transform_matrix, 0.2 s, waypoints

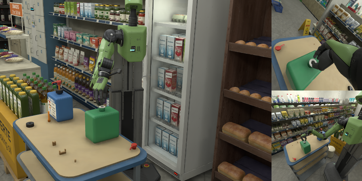R 564 -316 228, 3 3 -100, 79 -62 0, 20, tips 15 28 124, 24 62 126, 6 64 125, -10 42 57. Base. Camera 2187 -602 801, -92 27 -29, 28 96 2
matrix: 0.618 0.786 0.026 0.564 0.785 -0.618 0.030 -0.316 0.040 0.002 -0.999 0.228; gripper: 0.020; thumb: 0.015 0.028 0.124; index: 0.024 0.062 0.126; middle: 0.006 0.064 0.125; ring: -0.010 0.042 0.057
base: 0.000 0.000 0.000

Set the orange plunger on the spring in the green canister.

matrix: 0.615 0.788 0.030 0.564 0.787 -0.616 0.033 -0.317 0.044 0.003 -0.999 0.237; gripper: 0.030; thumb: 0.015 0.023 0.124; index: 0.024 0.069 0.125; middle: 0.006 0.069 0.125; ring: -0.010 0.040 0.064
base: 0.000 0.000 -0.001
